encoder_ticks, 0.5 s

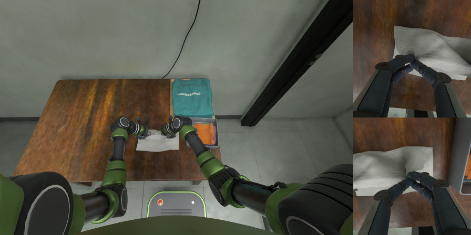R joints -27 10 71 38 -59 101, 500 46 83, 14 1 -99, -2 -100 -2, 0, tips 0 -7 146, 12 5 147, -12 4 147. L joints 8 1 82 42 -80 78, 495 202 84, 14 -1 -99, 11 -99 2, 0, tips 0 7 145, 12 -5 147, -12 -4 147. Torso joints 766. Base. Head 0 60. Camera 100 1 1005, 50 0 -87, 0 -100 0
1745,2157,2859,2482,1377,3199,0,0,-7,146,12,5,147,-12,4,147,2139,2056,2983,2530,1143,2939,0,0,7,145,12,-5,147,-12,-4,147,766,0,0,2048,2048,2732

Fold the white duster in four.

1737,2164,2787,2506,1370,3166,0,0,6,140,12,-4,143,-12,-5,143,2134,2050,2927,2511,1143,2929,0,0,-5,140,12,4,143,-12,6,142,766,0,0,2048,2049,2732
